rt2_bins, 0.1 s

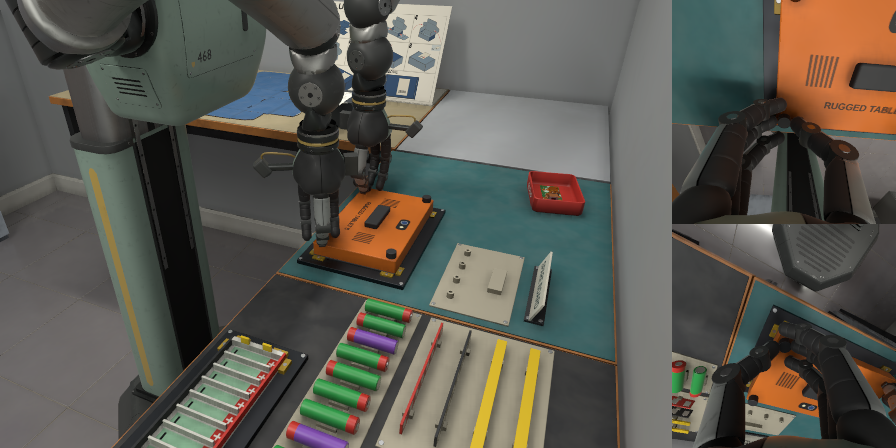R 357 -103 51, -1 3 -100, -51 86 3, 12, tips 0 -14 145, 23 3 146, 0 16 146, -23 6 146. L 357 97 53, -1 3 -100, 0 -100 -3, 14, tips 0 17 145, 23 -6 146, 0 -16 147, -23 -5 146. Base. Camera 669 -722 467, -36 79 -50, 91 41 -1

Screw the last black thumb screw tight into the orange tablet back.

0 128 128 128 128 128 98 255 128 129 127 128 128 128 128 127 128 128 127 128 128 128 128 128 128 97 255 128 125 127 128 129 127 128 130 127 128 129 127 128 128 128
